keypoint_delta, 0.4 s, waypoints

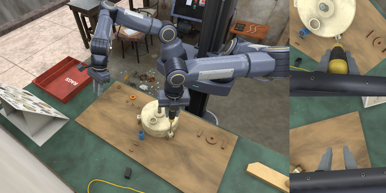R -268 627 601, -24 94 -25, -72 0 69, 24. L 71 605 437, 0 100 0, 100 0 1, 29. Base. Camera 1673, -5 75 66, 100 7 0

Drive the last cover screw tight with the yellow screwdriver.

R500501501 L500503499465499485536499517 B500501500
